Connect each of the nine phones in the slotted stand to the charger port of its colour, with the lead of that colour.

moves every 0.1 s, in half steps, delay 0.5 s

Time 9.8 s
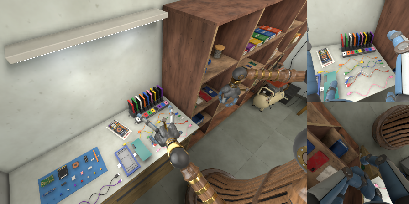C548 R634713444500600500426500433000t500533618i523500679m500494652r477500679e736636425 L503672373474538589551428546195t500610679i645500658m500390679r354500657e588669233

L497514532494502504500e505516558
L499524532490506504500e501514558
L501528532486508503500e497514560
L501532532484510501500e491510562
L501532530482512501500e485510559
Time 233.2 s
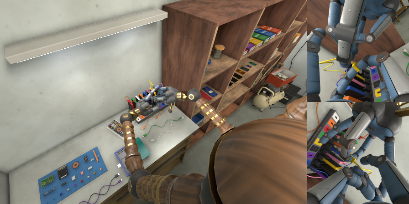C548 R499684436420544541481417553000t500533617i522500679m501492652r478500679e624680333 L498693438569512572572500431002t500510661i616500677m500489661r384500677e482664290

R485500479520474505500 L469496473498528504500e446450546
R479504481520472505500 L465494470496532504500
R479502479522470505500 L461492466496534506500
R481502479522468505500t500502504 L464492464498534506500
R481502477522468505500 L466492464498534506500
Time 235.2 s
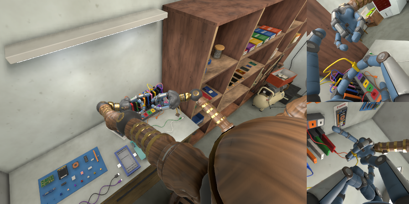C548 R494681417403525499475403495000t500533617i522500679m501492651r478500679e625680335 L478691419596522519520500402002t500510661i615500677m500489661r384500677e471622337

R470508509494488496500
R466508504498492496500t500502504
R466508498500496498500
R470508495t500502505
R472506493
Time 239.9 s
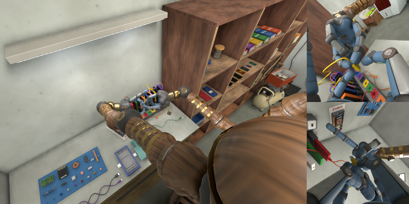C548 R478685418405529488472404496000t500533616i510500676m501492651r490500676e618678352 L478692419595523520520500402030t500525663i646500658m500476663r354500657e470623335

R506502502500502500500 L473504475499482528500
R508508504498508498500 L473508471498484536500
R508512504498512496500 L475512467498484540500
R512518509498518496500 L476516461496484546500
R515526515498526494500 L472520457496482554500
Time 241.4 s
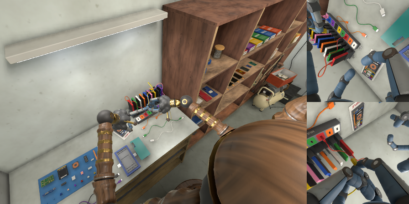C548 R484699426411539523463408514000t500533617i510500676m501492651r490500676e623680338 L448702394516585551549538422030t500525663i646500658m500476663r354500658e459653257

R519540523496536490500
R517542525496536490500
R515542533496532492500
R506546546498522494500
R497548558498514496500
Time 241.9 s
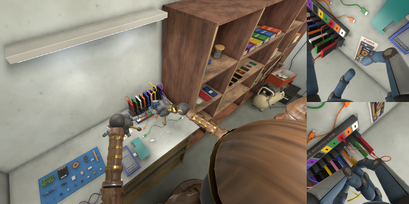C548 R489711433427548549463412531000t500533616i510500676m501492651r490500676e623680335 L443705389490587549545548425030t500525663i646500658m500476663r354500658e463655252

R496542554
R496528540
R501512518
hold
hold
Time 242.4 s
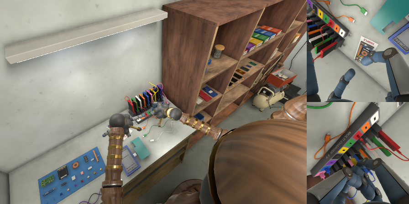C548 R492723443448554566467416543000t500533617i510500676m501492651r490500676e618679343 L443705389490587549545547424030t500525663i646500658m500476663r354500658e463655252

R502498498
hold
hold
R502500502 L504498502
hold
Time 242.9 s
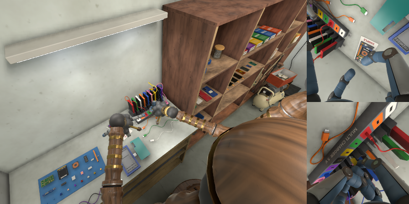C548 R491731452450555567467417545000t500533617i510500676m501492651r490500676e615678350 L443705390490587549545547424030t500525663i646500658m500476663r354500658e463655252

L504498500
hold
hold
R502508498498510500500
R502518496498516500500
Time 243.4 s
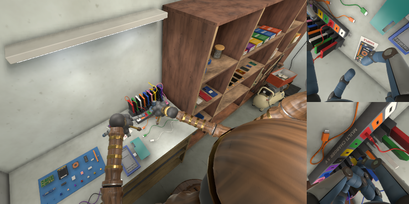C548 R490731451450556567467417545000t500533617i510500676m501492651r490500676e614678351 L443705390491587549545547424030t500525663i646500658m500476663r354500658e463655252

R502516496498512500500
R504512498
R504510498500500500500
R504512498
R504512496
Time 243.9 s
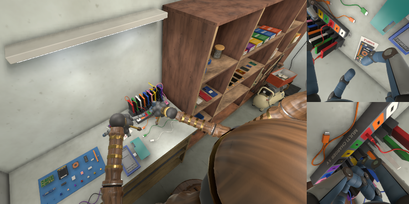C548 R491732451452556568469417546000t500532617i510500676m501492651r490500676e614677351 L444705390490587549545547424030t500525663i646500658m500476663r354500658e463655252

R504512496
R502512498
hold
hold
hold
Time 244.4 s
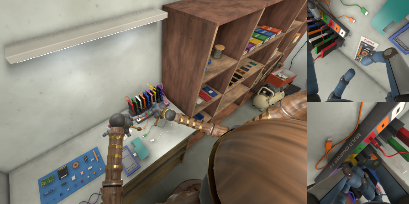C548 R491736451456556570471417548000t500533616i510502676m501492651r490502676e612677352 L444705390490587549545547424030t500525663i646500658m500476663r354500658e463655252

hold
R506512496t500502505
R506516496
R506518498
R506520498
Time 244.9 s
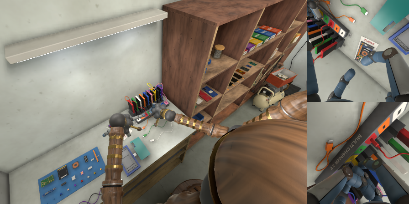C548 R491736451456556570471417548000t500532617i510504676m501492651r490504676e612677352 L444705390491587549545547424030t500525663i646500658m500476663r354500658e463655252

R506520496i483493489r519493487
R504516496
R504504498
R504500498
R502496500
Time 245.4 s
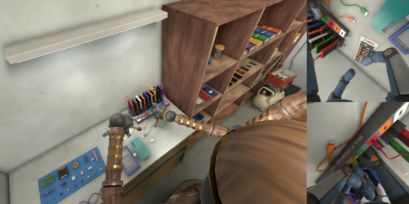C548 R491737451455556570471417548000t500533616i510506676m501492651r491506676e612677352 L444705390490587549545547424030t500525663i646500658m500476663r354500658e463655252

R504492498
R504494498
hold
hold
hold
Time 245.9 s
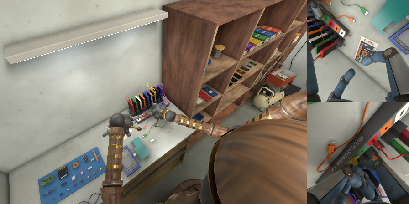C548 R491738451455556570471417548000t500533617i510504676m501492651r490503676e612677352 L444705390491587549545547424030t500525663i646500658m500476663r354500658e463655253

Ri504500499r497500498
Ri511500501r489500501
Rt500502504
Ri511500500r489500500
Rt500502505i508500501r492500501
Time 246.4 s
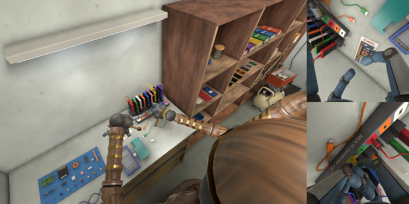C548 R491737451456556570471417548000t500533617i510500676m501492651r490500676e612677352 L444705390490587549545547424030t500525663i646500658m500476663r354500658e463655252

Ri503500502r496500502
Rr499500503
hold
Ri499499501
hold
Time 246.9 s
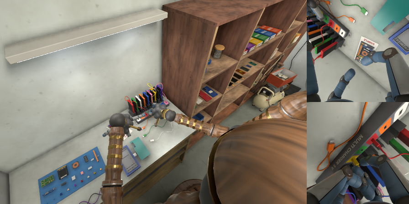C548 R491737451456557570471418548000t500533617i521501676m501492651r480500675e612677352 L444705390490587549545547424030t500525663i646500658m500476663r354500658e463655252

hold
Rt500502504i499500500
hold
Rt500502505
hold
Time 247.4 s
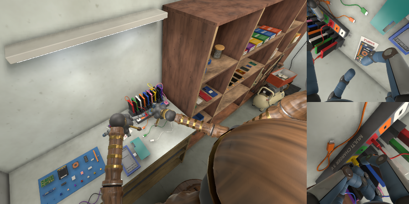C548 R491737451456557570471418548000t500533617i523500679m501492651r477500678e612677352 L444705390490587549545547424030t500525663i646500658m500476663r354500658e463655252

R504498498
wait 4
R511488488t500502504 Lt500499499m500502499
R519476475 Lt500494496i496500503m500509494r503500502
R528462463t500502505 Lt500499500i499500500m500502499r501500500
R532448459502500500500 Lt500494497i496500503m500509495r502500502
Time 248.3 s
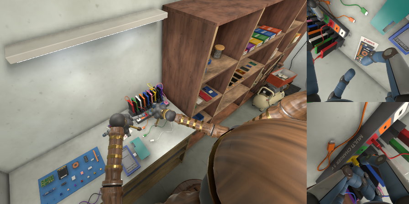C548 R491737451456557569471418548000t500533617i522500679m501492651r477500678e612677352 L444705390490587549545547424030t500525663i646500658m500476663r354500658e463655252

R531430471504500502500 Lt500501502i503500498m500497503r497500498
R531416489506498504500 Lt500498499i500500501m500503499r501500501
R528404503508496504500 Lt500502503i503500498m500495504r499500499
R524396509510496504500
R524394511510496504500 Lr495500496
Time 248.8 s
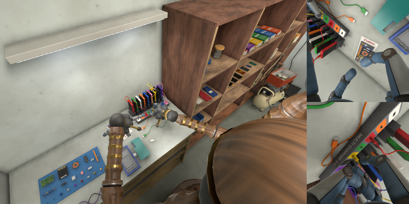C548 R495732446456557569470418549000t500533617i522500679m501492651r477500678e616678346 L444705390491587549545547424021t500521660i643500660m500481659r357500659e463655252

R526394511510496506500t500502504
R526394509510496506500 Lr498500498
R526396509510498504500t500502505 L506500500
R527396515508498504500 L522510503494498500500
R531400523506498504500 L542522508486496497500
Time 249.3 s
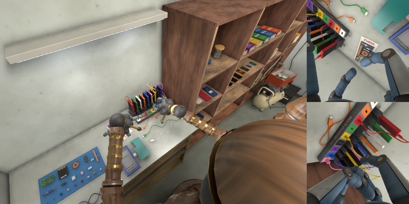C548 R501708443452552571472414543000t500533617i522500679m501492651r477500678e622680335 L444705390491587549545547424022t500522663i645500658m500480662r357500660e463655252

R535402532 L563538513478494495500
R538404536 L581550518470494493500e496498578
R538404536 L585558518466494492500e498494590
R538404536 L579562516466494492500e506494594
R539402534t500502504 L569572513466496492500e512492595
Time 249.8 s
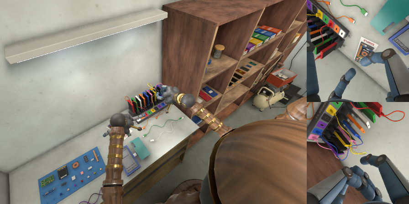C548 R508679446447544573474410535000t500533617i522500679m501492651r477500678e624680334 L445706390491588547546546424024t500522663i645500658m500478663r354500658e463656254

R537406532e485486575 L556576511468498493500e514490593
R529424525t500502505 L540566506474500495500e514488579
R523446519 L526548503482500497500e511490559
R512470507 L512524501490500498500
L504504498
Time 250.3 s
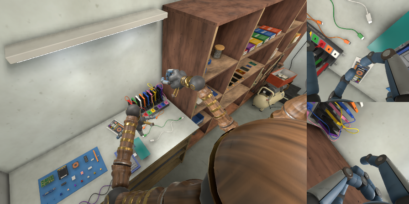C548 R517653456446542573475409534000t500533617i522500679m501492652r477500678e620679344 L465721394495598522553521418024t500522663i645500658m500478663r354500658e464656274

hold
R500498498
hold
Rt500502504
hold
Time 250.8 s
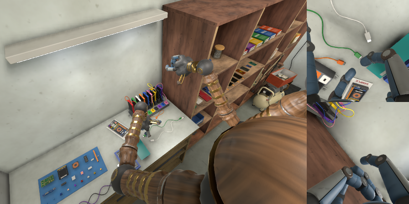C548 R524635462446542573475409534000t500533616i522500679m501492651r477500678e617676358 L475737395500600500554500416024t500522663i645500658m500478663r354500658e467653292

Rt500502505 L500500498
R502498498
hold
hold
L502512500500502500500
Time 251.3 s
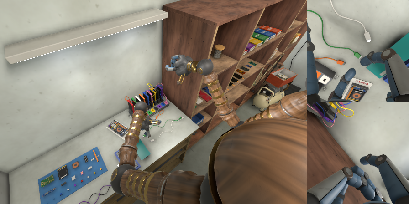C548 R524635462446542573475409534000t500533617i522500679m501492651r477500678e617676358 L474737395500600500554500416024t500522663i645500658m500478663r354500658e467653292

L502526502500504500500
L504538502502506500500
Rt500502504 L502544502502506500500
L502540502500506500500
Rt500502505 L502530500
L502520500
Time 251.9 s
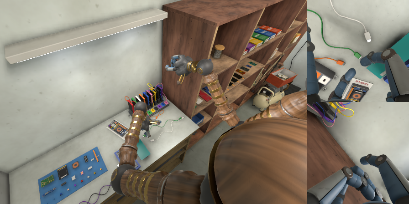C548 R524635462446542573475409534000t500533617i522500679m501492651r477500678e617676358 L474738395500600500553500415024t500522663i645500658m500478663r354500658e467654292

L500512498
L502506498
L502502500
L498500502
L496498506
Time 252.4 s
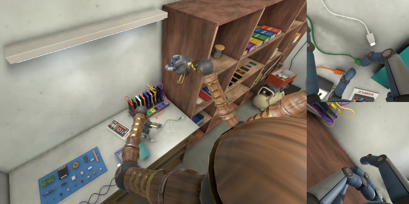C548 R524635462446542573475409534000t500533617i522500679m501492651r477500678e617676358 L475749396500600500549500413024t500522663i645500658m500478663r354500658e470655294

Rt500502504 L491498512
L489498516
Rt500502505 L492498508
L496500498
L498500490e494498496
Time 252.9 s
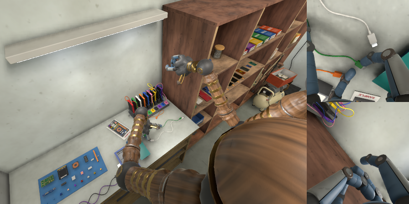C548 R524635462446542573475409534000t500533617i522500679m501492651r477500678e617676358 L474751397500600500549500413024t500522663i645500658m500478663r354500658e471655295

L501500486e494498494
hold
hold
hold
Rt500502504
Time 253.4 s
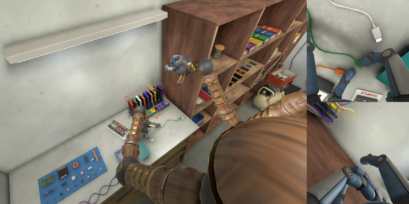C548 R524635462446542573475409534000t500533617i522500679m501492651r477500678e617676358 L472752399500600500549500413024t500522663i645500658m500478663r354500658e471654298

hold
Rt500502505
L502498496
L500498496
L500498496
hold
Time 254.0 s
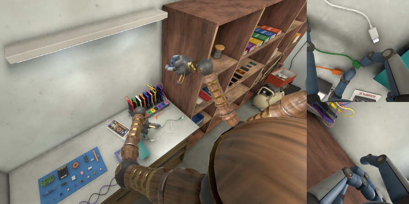C548 R524635462446542573475409534000t500533617i522500679m501492651r477500678e617676358 L472752398500600500549500413024t500522663i645500658m500478663r354500658e470654296

hold
hold
Rt500502504 L502502498
L502506498
Rt500502505 L502506498
hold
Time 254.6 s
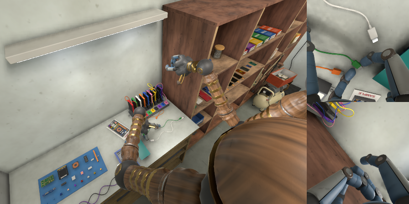C548 R524635462446542573475409534000t500533617i522500679m501492651r477500678e617676358 L472752397500600500549500413024t500522663i645500658m500478663r354500658e470654296

hold
Lt500498500m500502500
Lt500495500m500505500
hold
Lt500496501m500504501
Rt500502504 Lt500496501m500504501
Lt500501500m501500500
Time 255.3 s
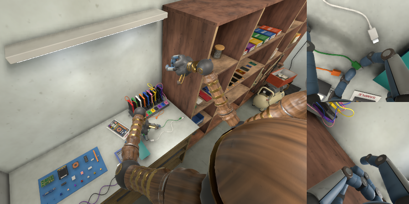C548 R524635462446542573475409534000t500533616i522500679m501492651r477500678e617676358 L472753397500600500549500413024t500522663i645500658m500478663r354500658e470654296

Rt500502505 Lt500496496i499500501m500508494r503500503
Lt500490491i495500504m500516486r507500506
Lt500486489i491500507m500521483r507500506
Li491500507r508500506
L500498498r508500506
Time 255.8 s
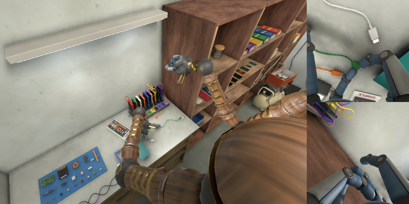C548 R524635462446542573475409534000t500533617i522500679m501492651r477500678e617676358 L472753397500600500549500413013t500516663i645500658m500483663r354500658e470654296

L500500498500500502500i492500506r508500506
Li492500506r508500506
Rt500502504 Lr508500506
hold
Rt500502505
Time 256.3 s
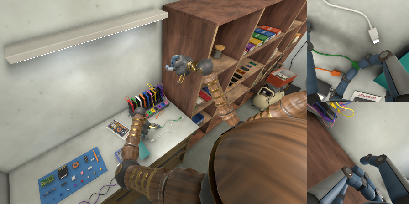C548 R524635462446542573475409534000t500533616i522500679m501492651r477500678e617676358 L472753397501600500549500413010t500515661i642500661m500485661r359500662e470654296

Li492500506r508500506
L500500496
L502488496
L504474498
L506452500502500498500i492500505
L506430500i492500505e480488493
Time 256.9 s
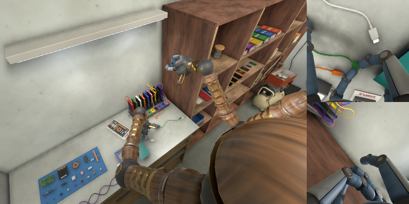C548 R524635462446542573475409534000t500533617i522500679m501492651r477500678e617676358 L472752397500600500549500413010t500515661i641500662m500485661r363500665e470654296

R502498496t500502504 L508412500502498498500i492500505e474482495
L512402503502498496500i492500505e476482499
Rt500502505 L512396503502498494500i491500505e476480501
L510394504502500494500
L510392504500500494500
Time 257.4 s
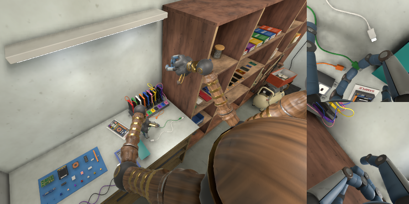C548 R524635462446542573475409534000t500533617i522500679m501492651r477500678e617676358 L473745398501600501549501413010t500515661i631500669m500485661r371500671e469654294

L512392505500498492500i497500501
L512392505502498492500e475472515
R502500496 L512394503502498494500i497500501e473468517
R503514484500498500500 L510396502502498494500e477468521
R503532470500496500500t500502504 L512402503e477466523
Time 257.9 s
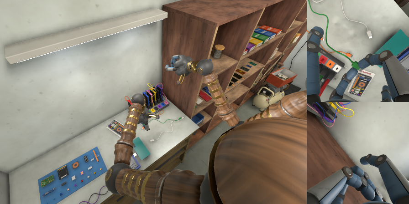C548 R524635462446542573475409534000t500533616i522500679m501492651r477500678e617676358 L475717399504600504550502414010t500515661i620500676m500485661r371500671e463650292

R502550454500492500500 L508416502500500496500e465450522
R503564442498492498500t500502505 L506434500e453436518
R503572436498492498500 L502448498e455438512
R501576434498490500500 L502458498e471456511
R501576436500490500500 L502468500e482470509
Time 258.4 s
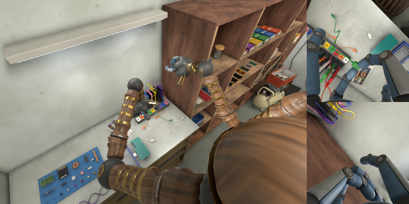C548 R524638460446542573475409534000t500533617i522500679m501492652r477500678e618677356 L478689400509599507552501415010t500515661i616500677m500485661r371500671e457643294

R503576436500490498500 L502476500e484472507
R505576436498490498500 L502480500e484472505
R505574438498490500500 L502480500e486474505
R503572438498490500500t500502504 L502482498e490482504
R503572438498492498500e538488450 L502482498e494488504
